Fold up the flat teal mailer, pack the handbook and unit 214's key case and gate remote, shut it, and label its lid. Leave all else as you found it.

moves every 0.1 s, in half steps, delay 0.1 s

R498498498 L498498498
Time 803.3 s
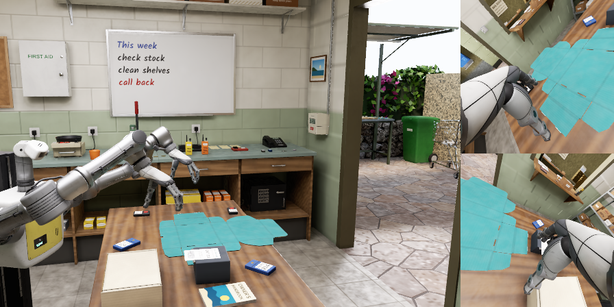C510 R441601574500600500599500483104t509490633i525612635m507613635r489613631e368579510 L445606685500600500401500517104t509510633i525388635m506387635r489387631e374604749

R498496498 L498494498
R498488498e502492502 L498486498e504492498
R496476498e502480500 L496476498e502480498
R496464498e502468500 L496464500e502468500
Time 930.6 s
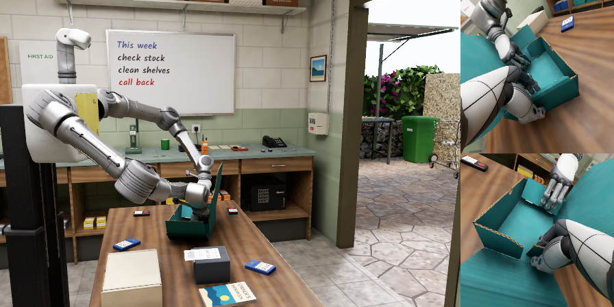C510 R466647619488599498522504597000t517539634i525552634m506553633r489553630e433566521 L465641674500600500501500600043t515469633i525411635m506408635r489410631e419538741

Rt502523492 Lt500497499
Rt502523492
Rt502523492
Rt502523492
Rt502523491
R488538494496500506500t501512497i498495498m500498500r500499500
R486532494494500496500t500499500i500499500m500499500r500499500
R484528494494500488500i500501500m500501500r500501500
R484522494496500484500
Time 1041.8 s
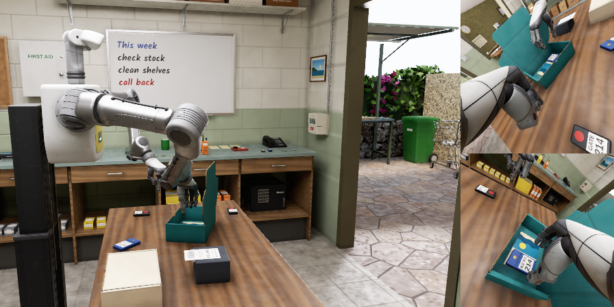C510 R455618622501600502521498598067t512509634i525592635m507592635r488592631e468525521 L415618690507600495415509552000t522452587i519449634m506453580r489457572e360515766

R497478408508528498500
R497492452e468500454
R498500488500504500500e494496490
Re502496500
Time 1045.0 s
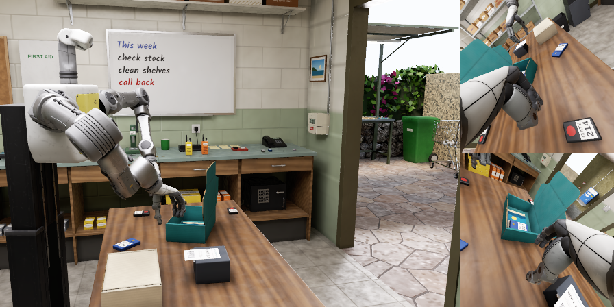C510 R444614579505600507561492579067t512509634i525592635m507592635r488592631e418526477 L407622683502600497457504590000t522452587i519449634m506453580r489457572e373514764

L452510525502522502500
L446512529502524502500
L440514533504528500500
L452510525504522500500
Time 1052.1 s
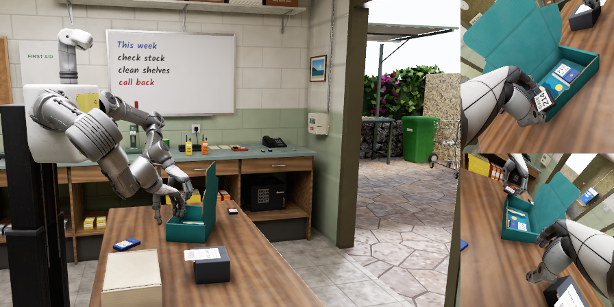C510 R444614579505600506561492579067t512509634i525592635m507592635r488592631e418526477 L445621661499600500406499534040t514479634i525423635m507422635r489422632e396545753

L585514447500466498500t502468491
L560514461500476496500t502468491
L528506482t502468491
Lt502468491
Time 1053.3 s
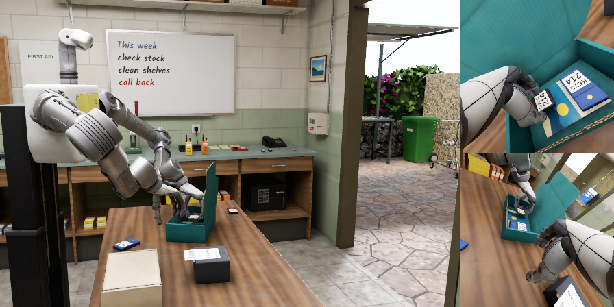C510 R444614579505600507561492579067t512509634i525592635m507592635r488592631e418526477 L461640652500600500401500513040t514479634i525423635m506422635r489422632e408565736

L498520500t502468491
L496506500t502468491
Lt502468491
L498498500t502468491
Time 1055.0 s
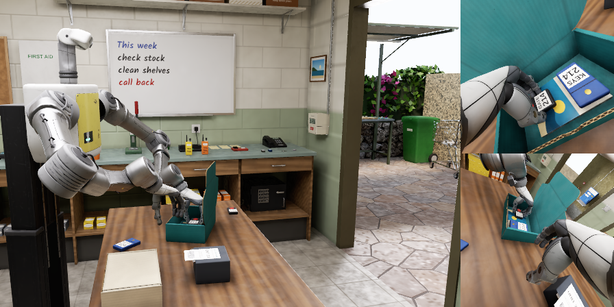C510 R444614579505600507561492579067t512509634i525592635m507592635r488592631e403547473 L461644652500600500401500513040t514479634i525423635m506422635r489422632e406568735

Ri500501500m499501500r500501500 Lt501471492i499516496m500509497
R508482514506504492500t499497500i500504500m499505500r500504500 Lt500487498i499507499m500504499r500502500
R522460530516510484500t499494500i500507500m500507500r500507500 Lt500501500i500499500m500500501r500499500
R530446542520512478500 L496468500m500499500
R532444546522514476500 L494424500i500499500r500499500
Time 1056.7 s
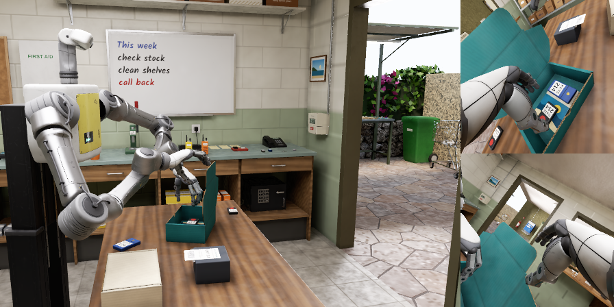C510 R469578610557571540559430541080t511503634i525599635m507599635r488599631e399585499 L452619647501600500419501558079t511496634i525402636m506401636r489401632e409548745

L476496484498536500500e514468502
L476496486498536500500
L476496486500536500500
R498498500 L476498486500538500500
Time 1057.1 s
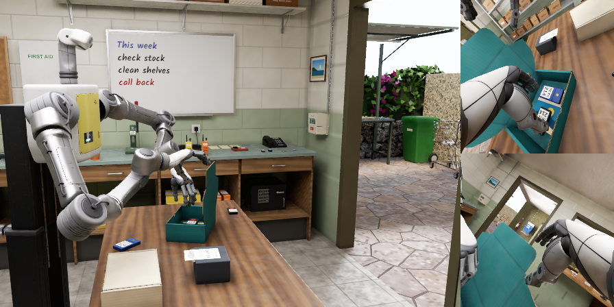C510 R469578609558571540558429541080t511503634i525599635m507599635r488599631e399586499 L447619643501600499437501577079t511497634i525402636m506401636r489401632e411542745

L478498486500538500500
L480500486500536500500
L482518488500530500500
L484542490498522502500
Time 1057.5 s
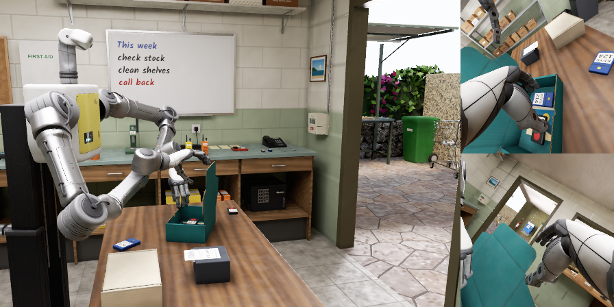C510 R469578610558571540558430541080t511503634i525599635m507599635r488599631e399586499 L443619640501600499460501592079t511497634i525402636m506401636r489401632e416536744

L488540492498512502500
L494520496
hold
hold
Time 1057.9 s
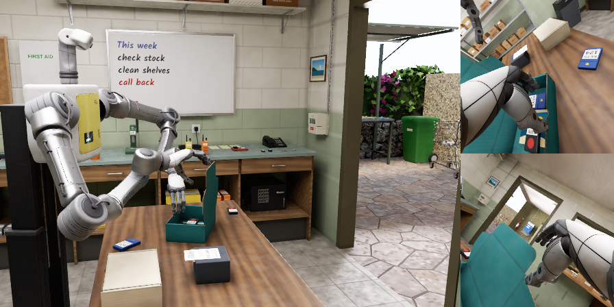C510 R469578610558571540558430541080t511503634i525599635m507599635r488599631e399585499 L441626639500600498470502595079t511497634i525402636m506401636r489401632e418539742

hold
hold
R498500500
R498500502
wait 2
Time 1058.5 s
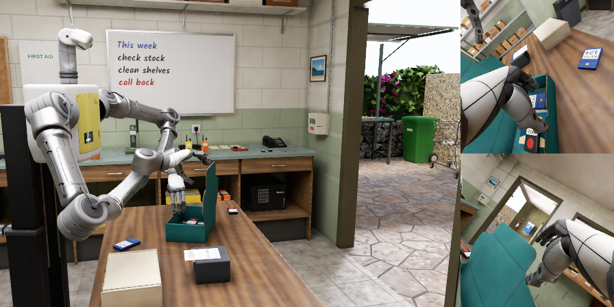C510 R469579610558571540558430541080t511503634i525599635m507599635r488599631e399586499 L441626639500600498469502595079t511497634i525402636m506401636r489401632e418539742

hold
R512520508 L496536502500502500500
R526542518500502500500 L494566504500506500500
R532552524500502502500 L496556502500516500500
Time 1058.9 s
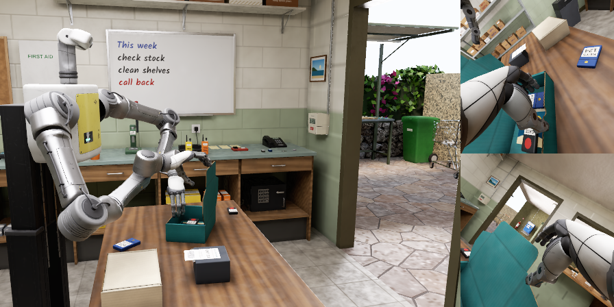C510 R470582611558571540558430541080t511503634i525599635m507599635r488599631e399586500 L440631639500600498471502596079t511497634i525402636m506401636r489401632e417540741

R530548522500500502500 L500522500500522498500
R520536514498486502500i501494501e512492498 L500502500502516498500
R510524508498472502500i501486503e526466470
R504500500500466500500
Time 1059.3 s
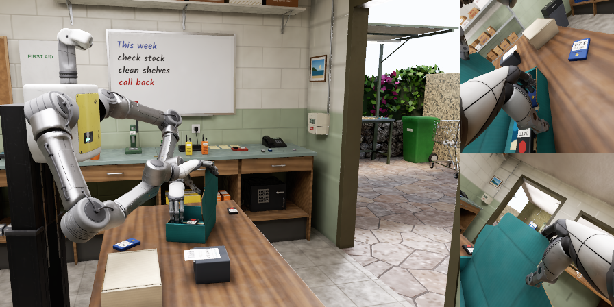C510 R476590615555571543556430544080t511503634i525600635m507599635r488600631e398590505 L440636639501600499481501598079t511497634i524401636m506401636r489401632e421541738

R502498498500464500500i500497500
R502496500500464500500
R502498500500466500500i501500500
R498498500502470500500i501501500
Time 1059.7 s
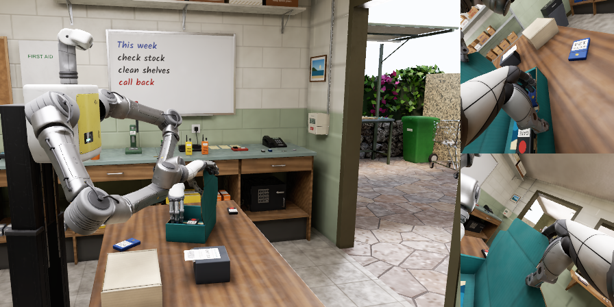C510 R477590616543571555544430557079t511502634i525596636m507599635r488600631e405580497 L440636640501600499481501598079t511497634i524401636m506401636r489401632e421541738

R496496498502474500500t500501500i501501500
R494496498502476498500t500502500i501501500
R494496500500476498500 Li501500500
R494498500498474498500
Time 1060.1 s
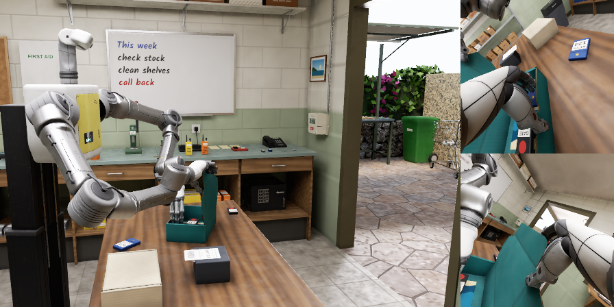C510 R475590616532571563533429563080t511502634i525598636m507599635r488600631e409574494 L441636640501600499481501598079t511497634i524401635m506401636r489401632e421541738

R496498500498474500500i501500500 Lt500500499
R496498500498476500500
R496498502496476498500t500503501 Lt500501499i502501500
R494498502494474498500i501500500 Li502502500
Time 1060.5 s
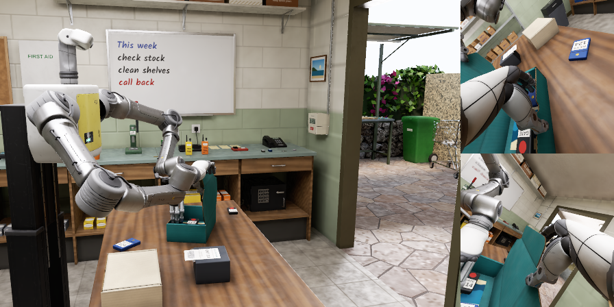C510 R474590617520572566523431568080t511503634i524599635m507599635r488600631e415566493 L441636639500600499481501598079t511496633i524400635m506401636r489401632e421541738

R496498502492476498500
R496498502490476498500
R494498502490476498500t500504500i502496501m500499500 Lt500502500i503503500
R494498502488478498500t500511500i502492501m500496500 L496498500500504500500t500502501
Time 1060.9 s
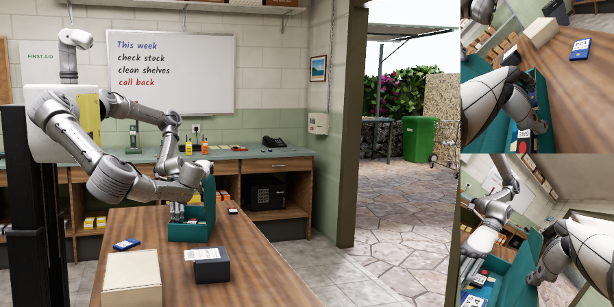C510 R473590617509576565513435575079t511505635i523601635m507599635r488600631e422557493 L441636639500600499480501598079t511496633i524400635m506401636r489401632e420541739

R496500504486480498500t500519499i502487501m500494500
R496500504484480498500t500518499i502486501
R494500506484480498500t500512500i502488501m500498500
R496502506482482496500t499502500i502491501m500501500 Li504502501
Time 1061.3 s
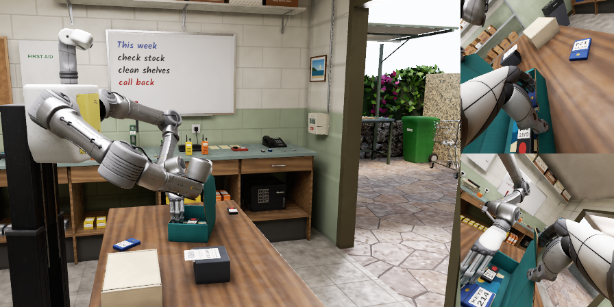C510 R472591618501581559503441581066t513515634i523600635m507593635r488600631e429548496 L441636640500600499480501598080t511497634i524401635m506401636r489401632e420541739

R496504508480486496500t498497500i502494501m500503500
R496506508478488496500t498496500i502495500
R496508510476488496500t499495500i501497500m500503500
R494512512470488496500t499494500i501498500 Lt500493500i501504500m500502499
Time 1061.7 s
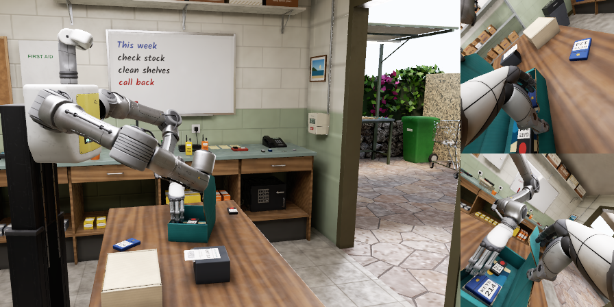C510 R471592619497587549496451587068t512513635i524598635m507596635r488600631e436537500 L441635640500600499480501598080t511498634i524402636m506401636r489401632e420541739

R494514514464492494500t499494499i501499500 Lt500486500i501508500m500504499
R496512510470498488500t499494499 Lt501481500i501510500m500505499
R496510506480504480500m500501500 Lt500486500i501507500m500502500
R492510504484506476500t499496500i501499500 Lt500492500i502504501m500499501
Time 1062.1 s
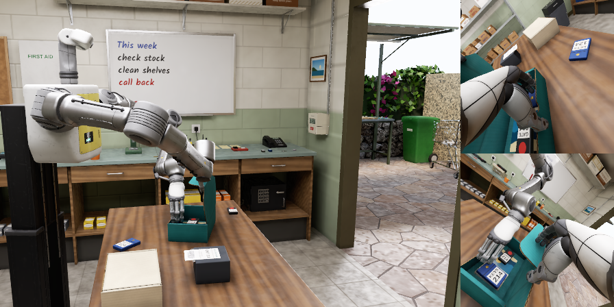C510 R471594620501595531491469595072t512509634i524598635m507597635r488600631e443522508 L440636640500600499480501598071t512492634i523403635m506406635r489401632e420541739

R492510502486506476500t499496500 Lt499497500i502503501
R494510502488508476500 Lt499499500i502502501m500498501
R496512504490508474500 L498500498t499500500i502502500m500498500
R494512504490508474500 Lt499501500i502501500
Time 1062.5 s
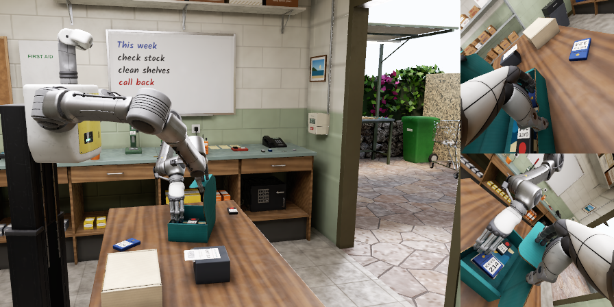C510 R471595620518595524492477597076t511506634i525597635m507598635r488600631e445514510 L440635640500600499480501598073t512492634i522402636m506404636r489401632e420541739

R494512504490508478500i500501500
R496510502492506486500t500498500m500501501 Lt500501500
R498508500 Li502500500
Lt500501500
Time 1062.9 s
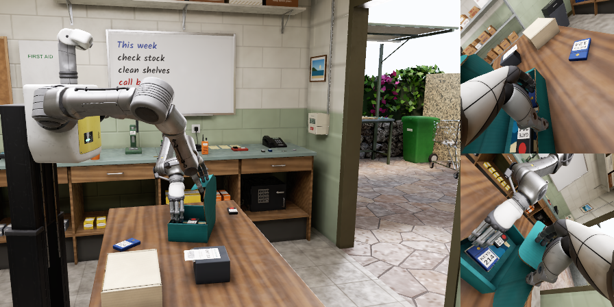C510 R471595621532593519494482598078t511504634i525598635m506598634r488600631e446507514 L440636640500600498480502598075t511494634i522402635m506402635r489401632e420541739

Rm500501502
Rm500501502 L500492500500502500500t500502500
L504454506500490500500m500499500
L508416516498482498500e482448532
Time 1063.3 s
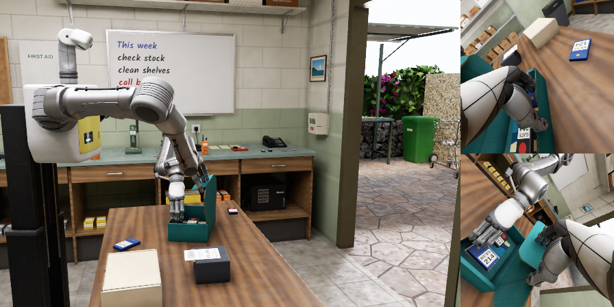C510 R471595621532593519494482598079t511503634i525598635m506599635r488600631e446507514 L441634640500600499479501598076t511494634i523402635m506402635r489401632e420541739

Rm501501502 L512406540492500494500
L515422566486522492500t500502500i501499500
L519432582484534490500
Rm502501501 L521436586484536490500
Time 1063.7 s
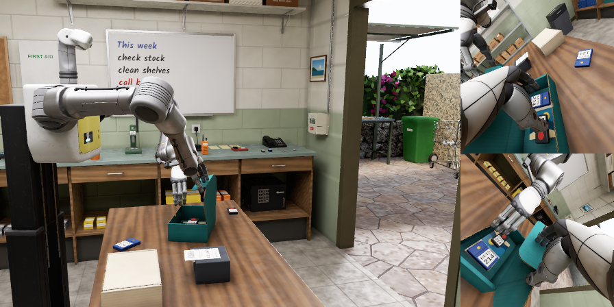C510 R471595621532593519494482598079t511503634i525598635m506598636r488600631e446507514 L443617649504600492483509598078t511496634i525402635m506401635r489401632e415525746

L525434588484536490500e514344476
R498508500496500500500m502502501 L527432584484534490500e506376474
R494502500484500500500 L533428564484536492500e500420482
R490498498472498500500 L542424544484536492500e498458490
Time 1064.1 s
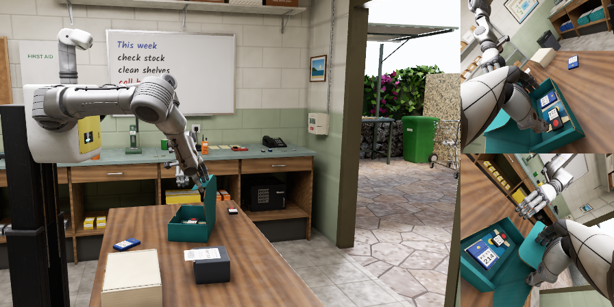C510 R471595620532593518494483598079t511503634i525598635m506599635r488599631e447506514 L448603666509597477509522597079t511497634i525402635m506401635r489401632e414496746

R490494498466498500500 L552420523486536492500e506486492
R492494496468498498500 L562422509486536492500e516504490
R500498486476484498500 L572440499486536492500e534524482
R508504474488470500500m501498501 L580468497484536492500e554550471
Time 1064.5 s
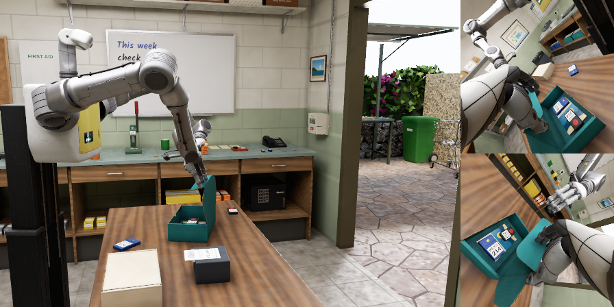C510 R470593620534594501491502600080t511503634i525598635m507602636r488600631e448486530 L460586670508593464535531588079t511497634i525402635m506401635r489401632e413490745

R514506466494462502500m501496501 L592500497484536490500e572572457
R514508466496464500500m501494500 L592524501486534490500e581576441
R506506480496476500500m501492500 L560524503490522494500
Rm501491500
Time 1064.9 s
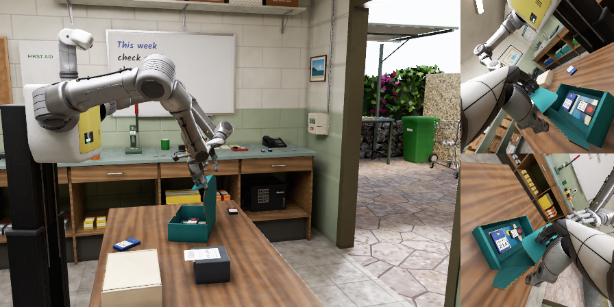C510 R473593615533594507467505594082t511503634i525598635m507604636r488600631e447491523 L478587670504588453557537573079t511497634i525402635m506401635r489401632e426502737

R494502500m501492500
Rm500493500 L494496500
hold
Rm500497500
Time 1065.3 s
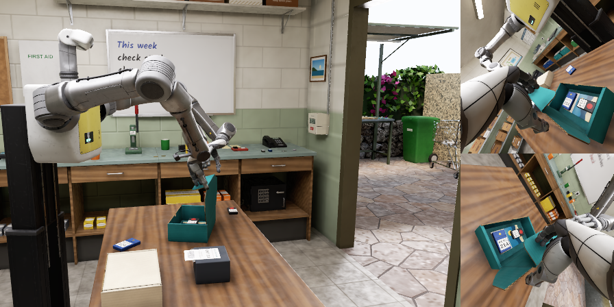C510 R472593615533594507465506594078t511503634i525598635m507596635r488600631e447492522 L479588671504587452559537572079t511497634i525402635m506401635r489401632e428504735

R500506496500500500500m500498500
Rm500499501 L498500498
Rm500500501
Rm500501501
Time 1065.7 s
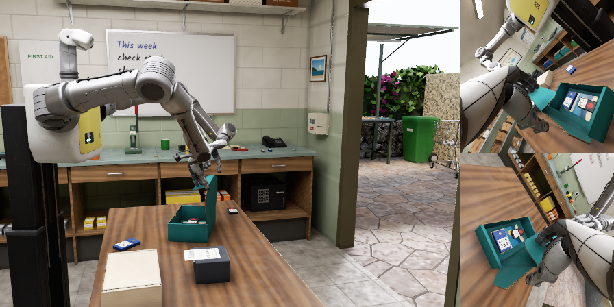C510 R473593614532594507465505594078t511503634i525598635m507595635r488600631e447492522 L479588670503588452559537572079t511497634i525402635m506401635r489401632e429504735

R498504496502496500500 L500500498
R504508492508492504500m500503500 L506504496500498500500
R510510486512490506500 L508520496
R514510482514490506500m500503500 L504542496
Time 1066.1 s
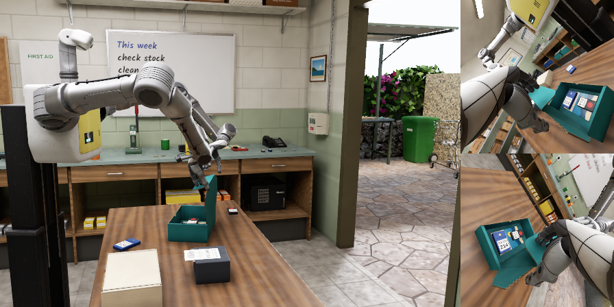C510 R473593614530595512462501592078t511503634i525598635m507597635r488600631e447496519 L480589670504588452558537572079t511497634i525402635m506401635r489401632e429505735

R510512484518490506500m499501501e485588450 L500552496
R506516486522492510500 L498542498
R502518486524496512500 L496524498
R500516486526496512500 L496508498
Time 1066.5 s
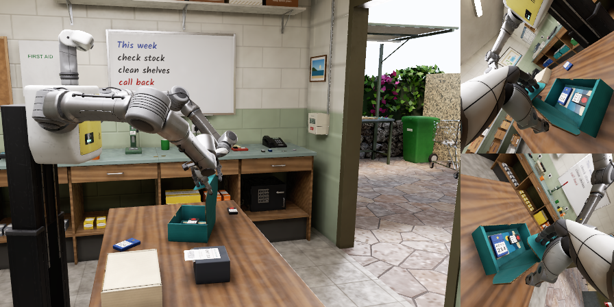C510 R475595612523594527456485589081t511503634i525599635m506602636r488600631e444513508 L481598670504587452558538572079t511497634i525401635m506401635r489401632e431512733

R500516484528496512500m501496500
R500516484528496512500
R498514490522504510500m501497500 L496500498502494500500
R492508498512516506500 L492500496502482500500m500501500
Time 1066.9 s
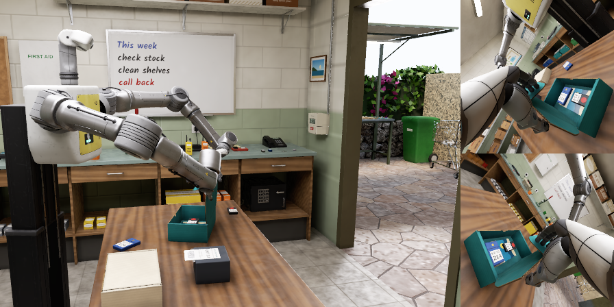C510 R475598610513588545456465583080t511503634i525599635m506600636r488600631e439530501 L480599670504587452558538572080t511497634i525401635m507400635r489401632e431512733

R488504504502526500500m500497499 L486500494500474500500
R484502506500530498500 L484500496500472500500
R484502506500530500500m500497500 L484500494500472500500e472490526
R486502506500532500500 L484500494500470500500t500499499m500502500
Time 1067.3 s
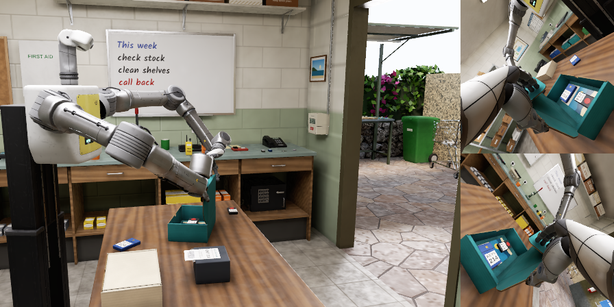C510 R473599611520587545471461588080t511503634i525599635m507599635r488599631e434535496 L478599669512587453544538581081t511498634i525401635m507400635r489401632e426511739

R486502508500534500500 L484500494500468500500
R484504510500534500500 L484500492500466500500
R484502514498534500500m498497500 L482500488500466498500t500498500m499503501
R484502516498534500500t500502500m498498501 L480500486500466498500
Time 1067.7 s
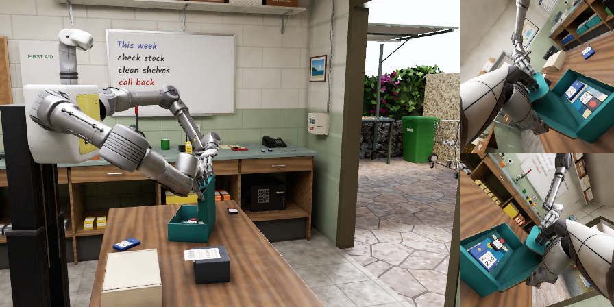C510 R471599612529587540492461592080t511502634i525598635m508598635r488600631e431537493 L476599668522587457525538589081t511498633i525401635m508401635r489401632e418510745

R484502518500532500500 L482500484500468500500m498502501
R486502520500530500500 L484500480500472500500t500497501
R488502522500526500500t501503500m499501501 L486500478500476500500
R490502524500522500500 L486500476500478500500t501496501m499499501
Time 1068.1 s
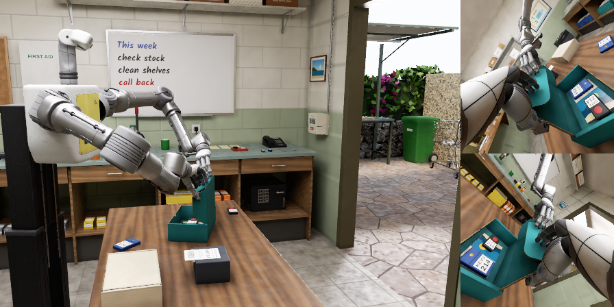C510 R469599616537587533511461591079t511502634i525598635m506596635r488600631e432538495 L473599665531587462506538592080t511499634i525401635m506404635r489401632e409512751

R492502524498518500500t501504500m499503501 L488502476500482500500m499498501
R494502524498516500500 L490502474502486500500
R494502524498512502500t501505500m500503501e520500532 L492500474502490500500t501495500m500497501
R496502522500508502500m500503501e518500530 L492500474500494502500
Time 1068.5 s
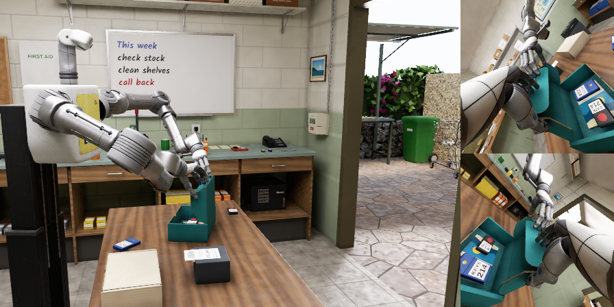C510 R468599620541587528521461590080t511502633i525598635m506597635r488600631e435540499 L471599661535587466496538592080t511498634i525401635m505403635r489401632e404517754

R498502518 L494500480500496500500m501497500
L496500486500498500500m501498500
Rt501505500 L498500492
R498502504m501501500
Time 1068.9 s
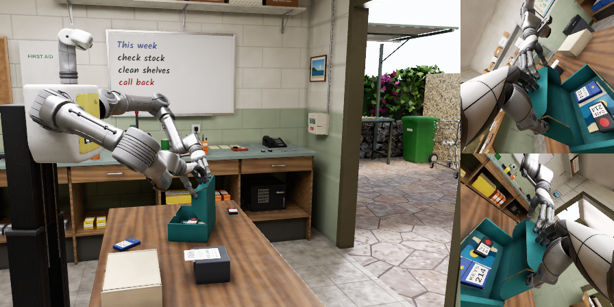C510 R468599623542587527523461589081t511502633i525598635m506600636r488600631e437540503 L471599659536587467493538592082t511499633i525401635m506400636r489401632e403521755

Rt501506501 Lt501493501
Lm500501500
R488504502506496504500t501505501i500502500m500501500r500501500 L490502498492504504500t501494501i500499500m500499500r500498500
R472508498518490506500m500501500 L476508504482510510500
R460512492528484510500 L466510510474516514500i500499500
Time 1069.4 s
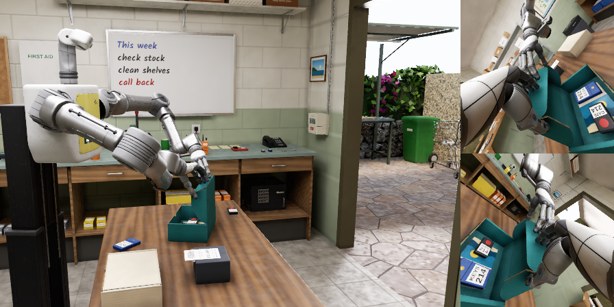C510 R467599623540587529523460589083t510501633i525599635m507600636r488600631e436541502 L470599659534587465494539592082t511499634i525401635m506400636r489400632e403520755

R456514488532482510500 L460512512472518516500
R454522490530480508500m500499500 L458520512474520514500m500501500
R450532493524476504500m500497500 L452530513478526508500m500503500e524518486
R452536495518474500500m500496500 L454534512484528504500t500497500m500504500
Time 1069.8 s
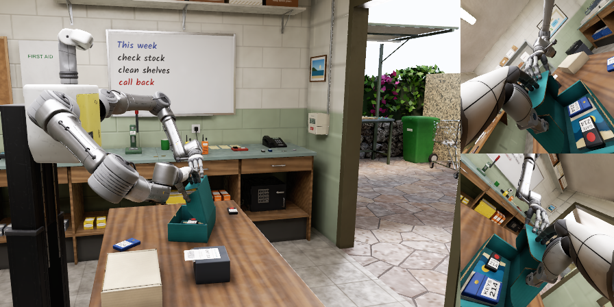C510 R459601622530581550515445582082t511503634i525600635m507603635r488600631e421560494 L462602661521582446500555584082t511496634i525400635m507397635r489399632e404520754

R462534496510474500500m500495500 L464532508492526502500t500498500m500504500
R470532496506476500500t500502500r501499500 L472530506496526502500m500504500r500501500
R474532496504478500500m500496500 L476530504498524502500t500499500r500502500
R474538492498476500500t500501500 L476538510502526502500t500499500
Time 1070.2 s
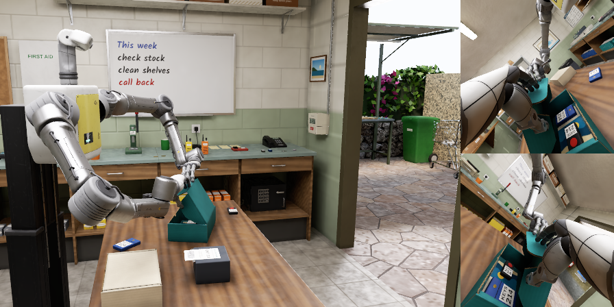C510 R450608622520577561500438578081t511504634i525600635m507601635r489602631e409573493 L454608663509577437514562577080t511496634i525400635m507399635r489397631e409523751

R474548484490470500500r500497501 L478546518508530498500t500499500r499504500
R480544482490474500500t500501501r499496501 L484542518510528498500t500499500m499502500
R490524488r499494501 L492522510m499501500r499507500
R496506494496496502500t500498500m499500500r499493501 L496506502t500501500m500499500r499506500
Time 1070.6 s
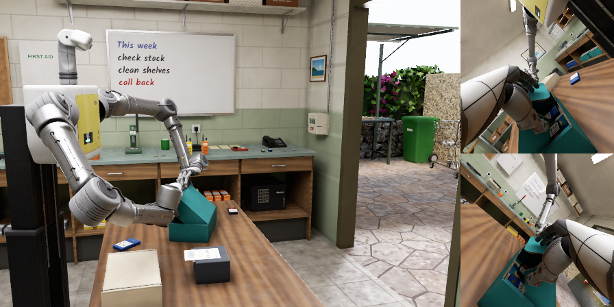C510 R445616619509578561484440579079t511504634i525600635m507599635r489605631e411573494 L449616666498579438530559575079t511496634i525400635m507402635r489396631e414527747

Rm500502500r499493501 Lt500502500m500498500r499505500
Rt500498499r500493501 L498498500502500500500
Rr500493500 Lm500499500r500504501
L498494498506494502500t501496500i500504500m500504500r501502501
